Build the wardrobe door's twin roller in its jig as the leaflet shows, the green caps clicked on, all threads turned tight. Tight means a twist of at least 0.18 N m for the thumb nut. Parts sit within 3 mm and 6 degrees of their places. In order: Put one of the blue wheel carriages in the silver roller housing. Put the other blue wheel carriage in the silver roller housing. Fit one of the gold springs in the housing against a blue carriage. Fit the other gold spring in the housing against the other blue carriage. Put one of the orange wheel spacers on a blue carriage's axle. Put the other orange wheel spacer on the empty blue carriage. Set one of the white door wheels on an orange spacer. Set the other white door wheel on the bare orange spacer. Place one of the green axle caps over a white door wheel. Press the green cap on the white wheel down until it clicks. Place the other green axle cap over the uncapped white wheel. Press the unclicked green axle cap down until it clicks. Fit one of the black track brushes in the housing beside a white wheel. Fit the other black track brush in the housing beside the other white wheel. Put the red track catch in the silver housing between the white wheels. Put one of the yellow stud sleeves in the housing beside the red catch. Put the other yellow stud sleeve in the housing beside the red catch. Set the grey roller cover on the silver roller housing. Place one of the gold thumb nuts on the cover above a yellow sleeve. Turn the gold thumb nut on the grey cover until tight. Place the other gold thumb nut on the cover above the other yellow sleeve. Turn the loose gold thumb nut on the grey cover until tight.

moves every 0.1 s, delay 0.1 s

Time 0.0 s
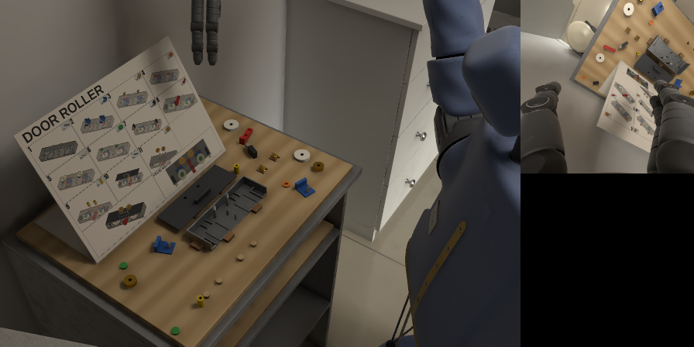C544 R473676549500600500493500400152t500408677i515590678m485590678e579595581

R501499499
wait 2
Re498499504
hold
Re497497508
Re497496509
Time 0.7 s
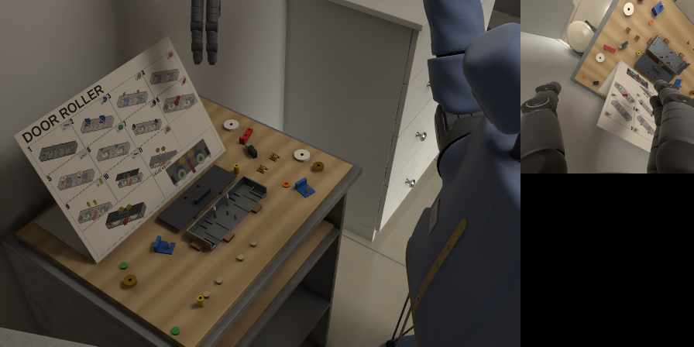C544 R473676549500600500493500400152t500408677i515590678m485590678e579594583

Re497495510
Re496496510
R501499499e496494511
Re496493511
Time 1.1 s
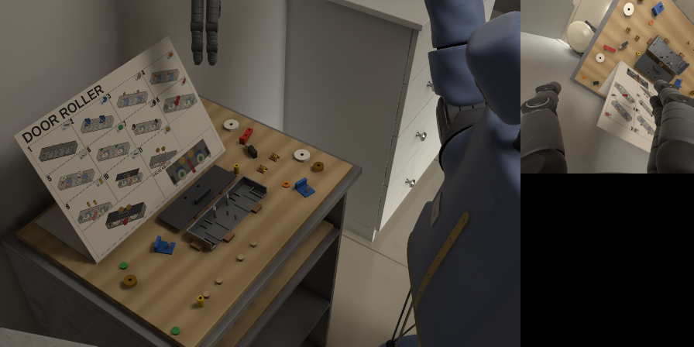C544 R473676549501600500493500400152t500408677i515590678m485590678e577591586

Re496492512
Re496492512
R501499498e495491513
Re494491513
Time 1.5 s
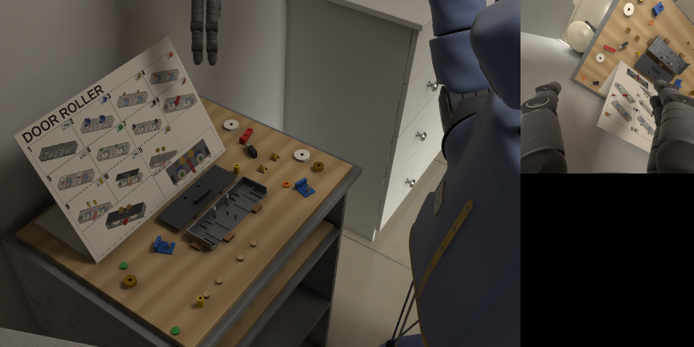C544 R473677549501600500493501400152t500408677i515590678m485590678e576587590

Re494490513
Re495490512
Re495490512
Re494491512
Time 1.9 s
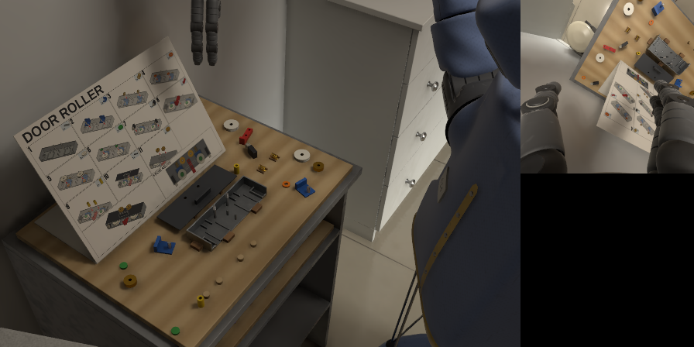C544 R473677549501600501493501400152t500408677i515590678m485590678e574581594

Re494491511
Re495491510
Re495491510
Re494490509
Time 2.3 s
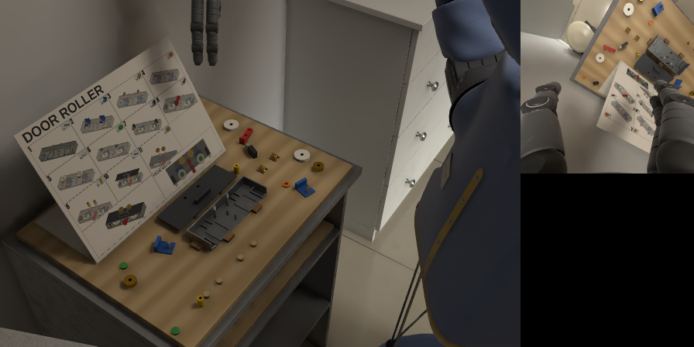C544 R473677549500600501493501400152t500408677i515590678m485590678e571576597

Re494490509
Re494491509
Re494491509
Re494490509
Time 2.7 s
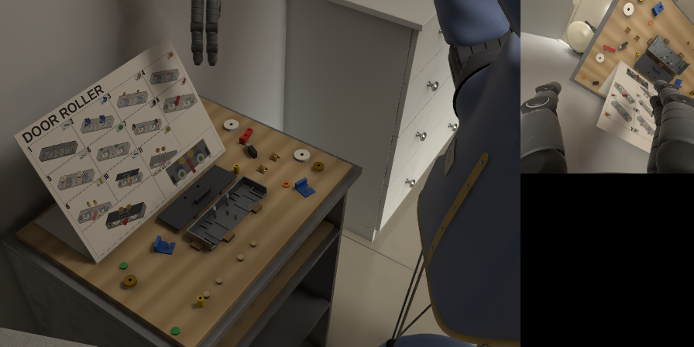C544 R473677549501600500493501400152t500408677i515590678m485590678e569571600

Re494490509
Re494490508
Re493491508
Re494491508
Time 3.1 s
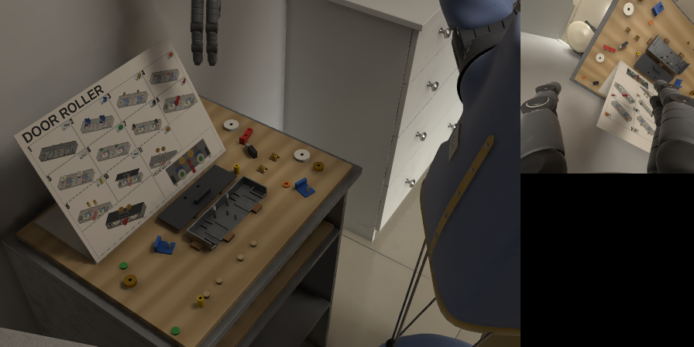C544 R473677549501600501493501400152t500408677i515590678m485590678e566566603

R501497499e495493507
Re496495505
Re497496504
Re497497504
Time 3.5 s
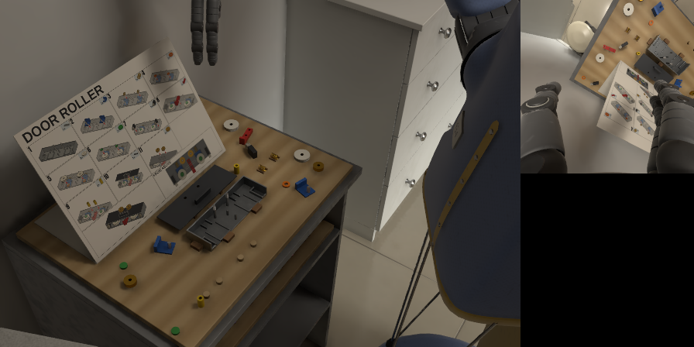C544 R473677549501600500493501400152t500408677i515590678m485590678e564562604

hold
Re498499503
hold
hold
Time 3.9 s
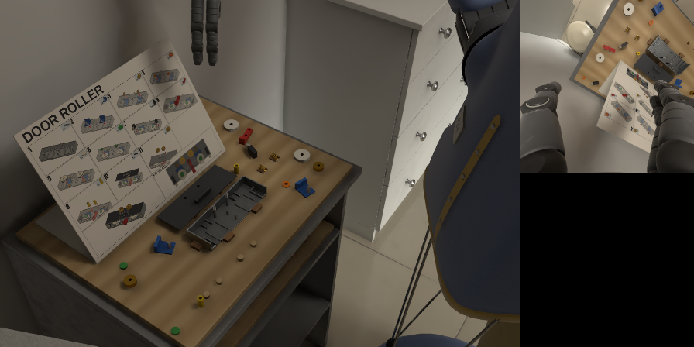C544 R473676549500600500493500400152t500408677i515590678m485590678e563561605

hold
hold
hold
B499502503
B495506512
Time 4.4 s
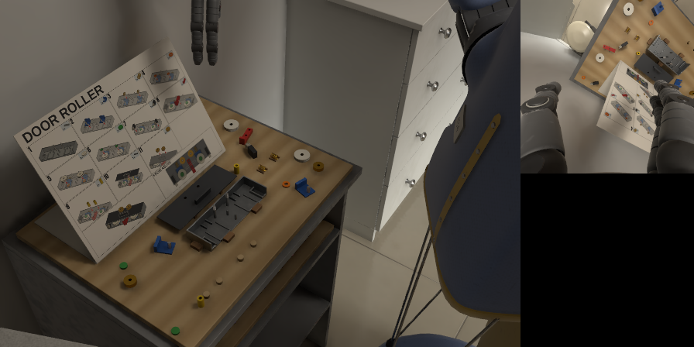C544 R472677549500600500493500400152t500408677i515590678m485590678e563561604

B490512524
B484518536
B479523546
B475527556
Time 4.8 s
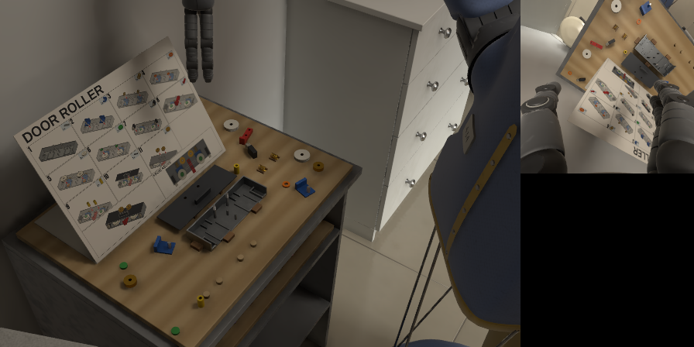C544 R469676526500600500503500400152t500408677i515590678m485590678e554561590

B472532565
B469535572
B466536576
B465537579
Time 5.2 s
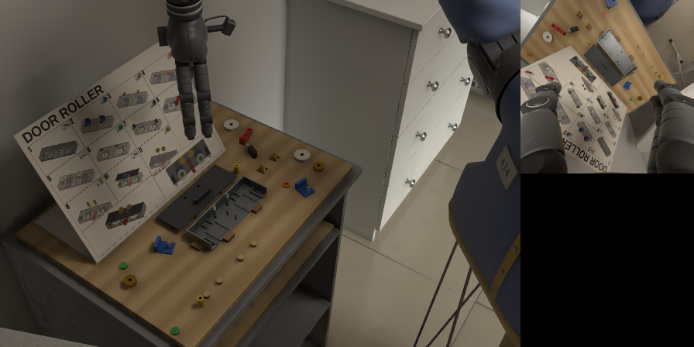C544 R469677477501600501524501403152t500408677i515590678m485590678e539561558

B465538578
B466537576
B467536574
B470533568
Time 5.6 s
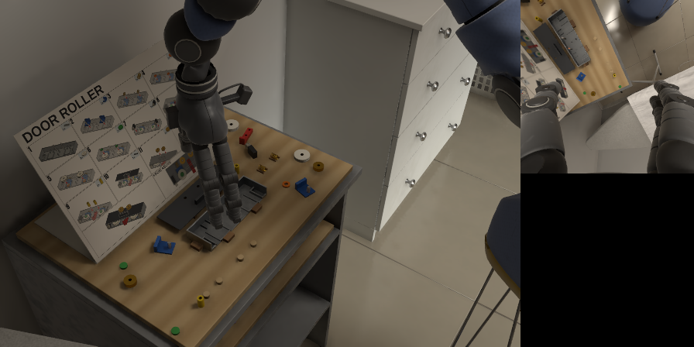C544 R481676425500600501545501411152t500408677i515590678m485590678e530561519

B473529560
B477525552
B482521542
B487516530
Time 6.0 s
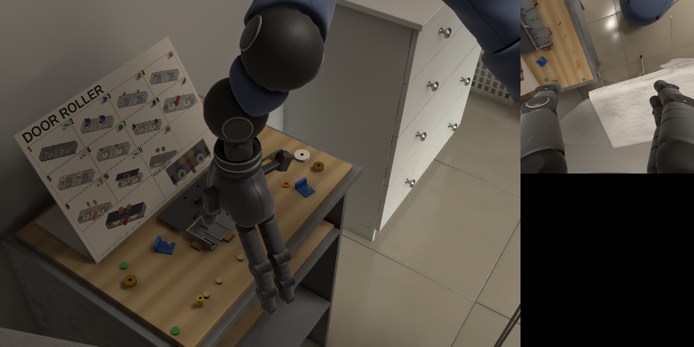C544 R496676391500600501559501419152t500408677i515590678m485590678e529561492

B492509518
hold
hold
hold
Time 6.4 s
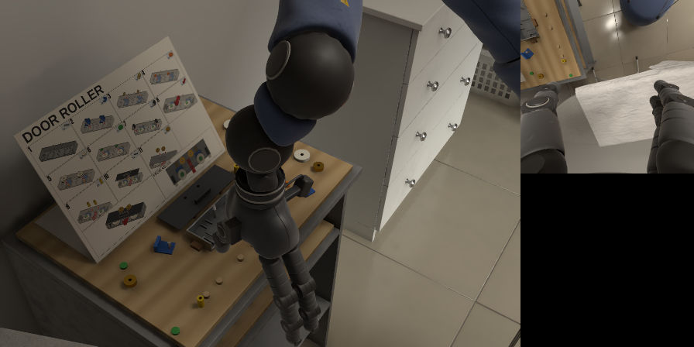C544 R499677385500600501561501421152t500408677i515590678m485590678e530561487

hold
hold
R501499502500501500500t500506500i500494500m500494500
R496502508t500512500i500488500m500488500
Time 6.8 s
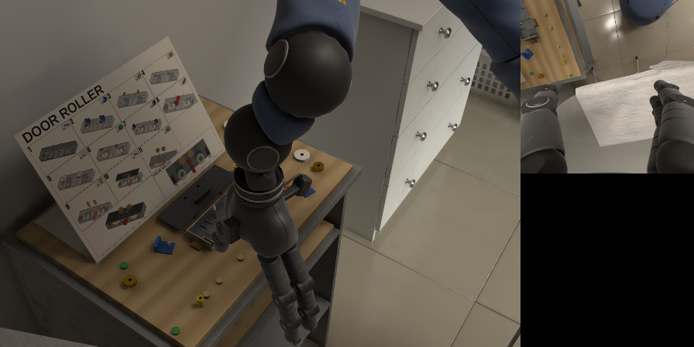C544 R499676385500600501561501421152t500410677i515589678m485589678e530561487

R492505514500502500500t500511500i500489500m500489500
R489507519500504500500t500510499i500490499m500490499
R487508521500504500500t500507499i500489499m500489499
R487508522500504500500t500506500i500489500m500489500
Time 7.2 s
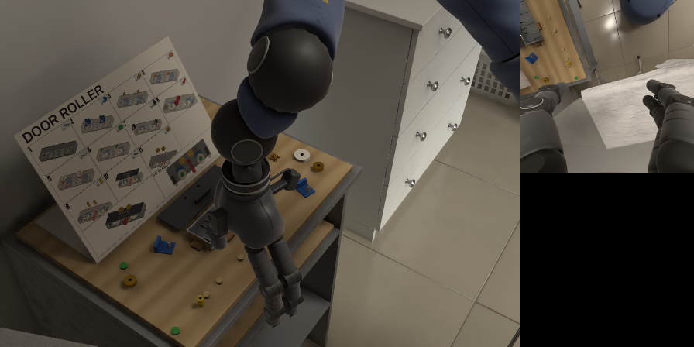C544 R494680393501600500557500418127t500424677i515573678m485573678e529565493

R487509522500504500500t500506500i500488500m500488500
R487509522500504500500t500507500i500487500m500487500
R487510522500505500500t500508500i500488500m500488500
R487510522501505500500t500508500i500488500m500488500
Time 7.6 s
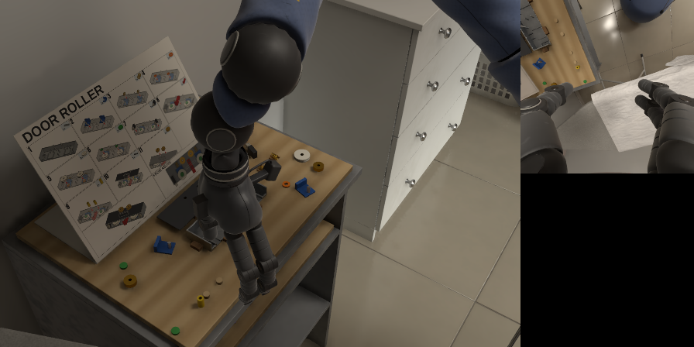C544 R487685403502600500552499414104t500432677i515558678m485558678e529570500

R487509522501504500500t500508500i500488500m500488500
R487509522500504500500t500509500i500488500m500488500e501508512
R486510522500504500500t500510500i500488500m500488500e504502509
R487510523500504500500t500510500i500488500m500488500e503503508
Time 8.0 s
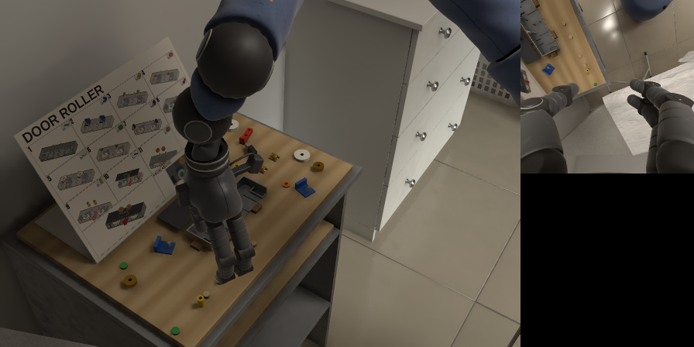C544 R481690412503600500546499411079t500442677i515544678m485544678e530572505

R487510522500504500500t500509500i500488500m500488500e499509510
R487510522500504500500t500511500i500489500m500489500e497514512
R487511522501504500500t500512500i500495500m500495500
R487511521501504500500t500512500i500496500m500496500
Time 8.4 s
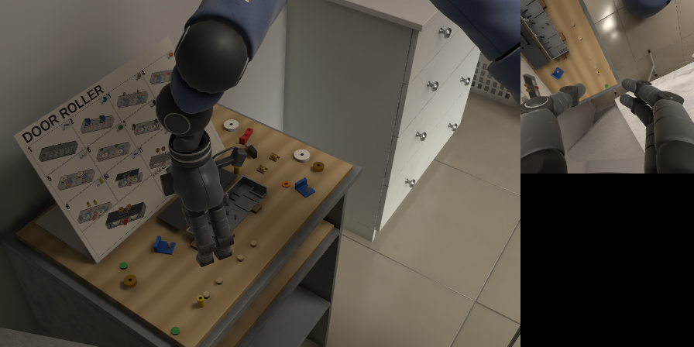C544 R475695422504600500541498409054t500455677i515532678m485532678e530577510

R487510521500504500500t500512500
R487511521500504500500t500503499i500497499m500497499
R488512522501504500500t500513496i500488497m500488497
R487511521501504500500t500502500i500499500m500499500
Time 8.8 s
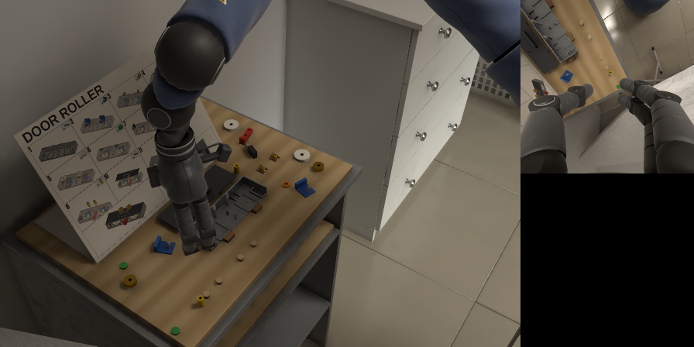C544 R468700431504600499536498407039t500466676i515527677m485527677e529581515

R488512522500505500500t500511498i500494499m500494499
R488513521500504500500t500499502i500505502m500505502
R488513522501504500500i500504501m500504501
R488513520501504500500
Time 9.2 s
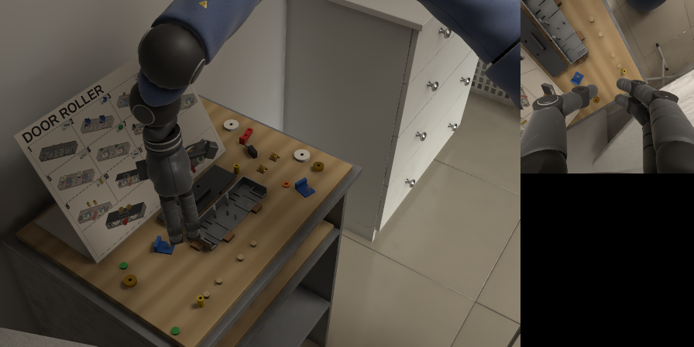C544 R462706440505600499530498405034t500471676i515527678m485527678e529586518

R488514520500504500500
R488514520500504500500
R488514520500504500500
R489516519501503500500
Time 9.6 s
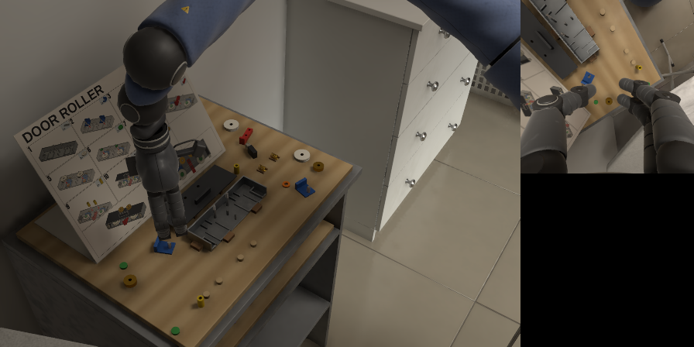C544 R456713449506600499524497403037t500470677i515529678m485529678e528591521

R490517518501503500500
R490517517500504500500
R490518517500503501500
R491520516500503501500
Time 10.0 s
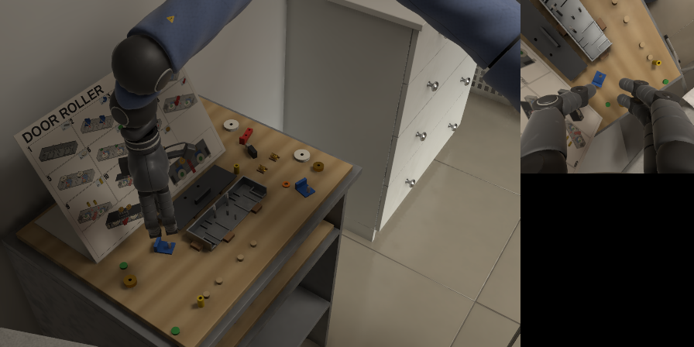C544 R451722457507600499519497402037t500470677i515529678m485529678e526596523

R493521513
R495520509501502500500
R498516505
R500510502
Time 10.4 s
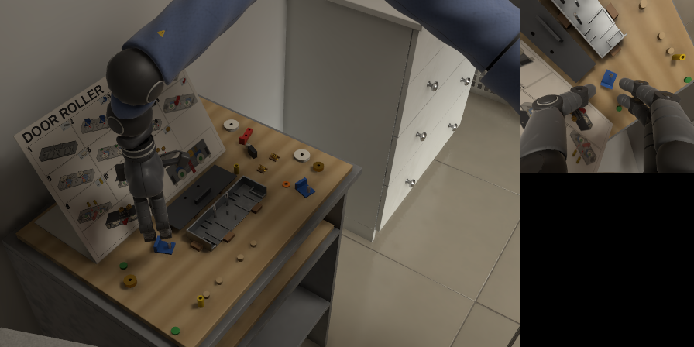C544 R448731461507600499516498401037t500469677i515529678m485529678e524600523

R501504501
hold
hold
hold
hold
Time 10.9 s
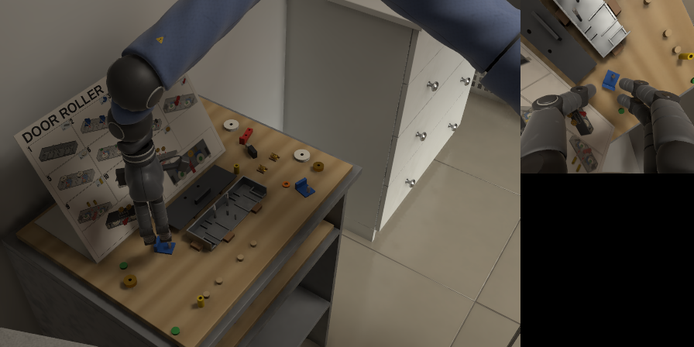C544 R448732461507600499516498401037t500469677i515529678m485529678e523601523

hold
R503496499
hold
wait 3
R502501499
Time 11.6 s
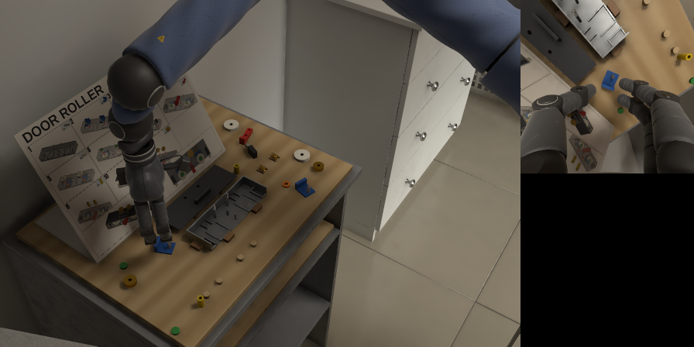C544 R449732461507600499516498401037t500469677i515529678m485529678e524601523

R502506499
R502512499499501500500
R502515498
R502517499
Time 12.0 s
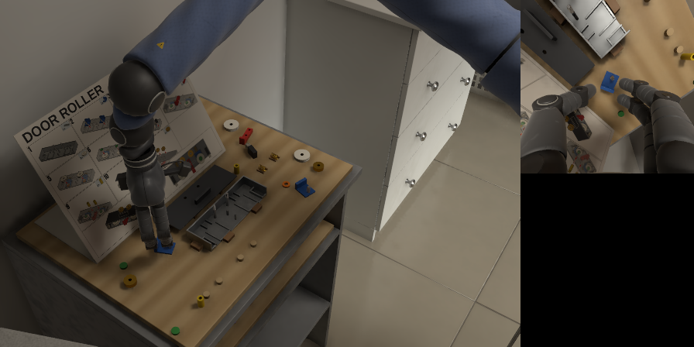C544 R449737461507600499515497401037t500469677i515529678m485529678e522604523

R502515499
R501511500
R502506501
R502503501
